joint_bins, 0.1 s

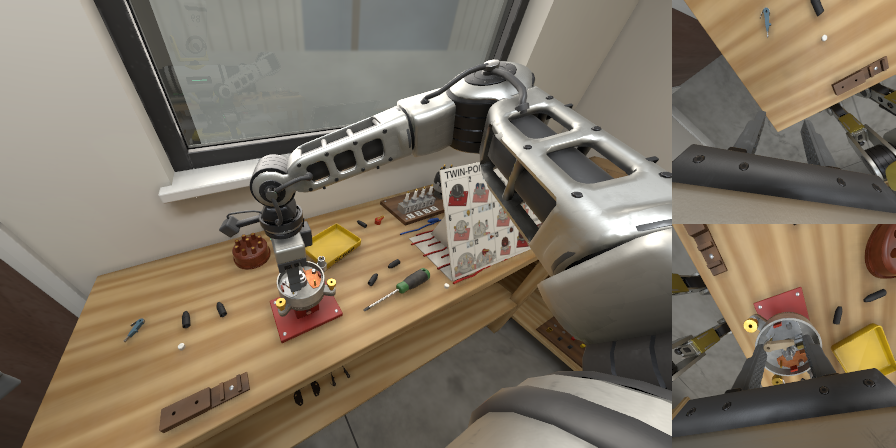R joints 107 27 -115 103 -78 71 -14, 423 -92 145, 0 0 -100, 99 -10 0, 51. L joints 112 66 -112 112 -82 85 0, 401 300 187, 0 0 -100, -69 -72 0, 50. Torso joints 480. Base. Head -27 38. Camera 117 -39 506, 71 -35 -61, -45 -89 0

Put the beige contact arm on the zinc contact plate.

127 128 128 127 127 127 128 94 128 128 128 128 128 128 128 116 128 128 128 128 128 128
